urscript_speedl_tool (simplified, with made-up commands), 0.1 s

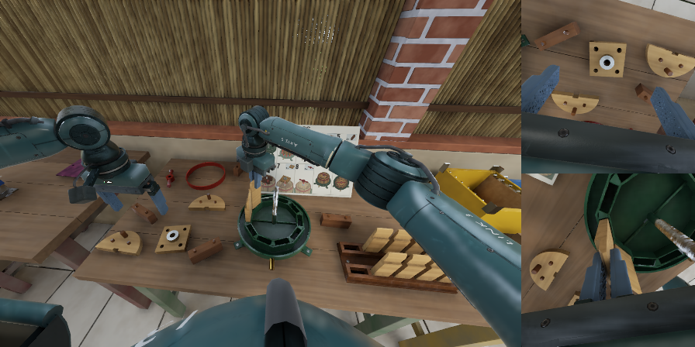R -16 384 409, 0 100 0, 74 1 -67, 7. L -296 338 274, 0 100 0, -100 0 9, 110. Base. Camera 573, 0 64 77, 100 0 0

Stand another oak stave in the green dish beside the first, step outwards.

right: speedl(in_tool([-0.001, -0.001, 0.022, 0.00, 0.00, 0.00]), a=5)
right: rq_move(255)
left: speedl(in_tool([0.000, 0.000, 0.000, 0.00, 0.00, 0.00]), a=5)
left: rq_move(0)
set_base([0.000, 0.000, 0.00])
